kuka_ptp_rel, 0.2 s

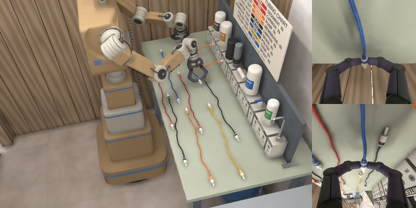R joints 38 2 -40 73 3 -107 24, 475 -208 48, 15 -38 -91, 99 12 11, 9, tips 0 -14 129, 0 12 130. L joints 38 3 -39 70 4 -107 23, 472 231 35, 9 40 -91, -100 6 -7, 9, tips 0 14 129, 0 -12 129. Torso joints 600. Base. Camera 40 -1552 1428, 8 66 -74, 98 -20 -7

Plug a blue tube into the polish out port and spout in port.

R: PTP_REL {A1 -1.58, A2 1.48, A3 0.70, A4 6.54, A5 -2.53, A6 -0.57, A7 -4.10}
R: GRIP(0.0)
R: SET_thumb({thumb_x 0.0, thumb_y 3.1, thumb_z -2.1})
R: SET_index({index_x 0.0, index_y -4.3, index_z -3.1})
L: PTP_REL {A1 -1.35, A2 2.01, A3 -0.42, A4 7.41, A5 -1.00, A6 -1.70, A7 -1.32}
L: GRIP(0.0)
L: SET_thumb({thumb_x 0.0, thumb_y -1.8, thumb_z -0.8})
L: SET_index({index_x 0.0, index_y 4.0, index_z -2.8})
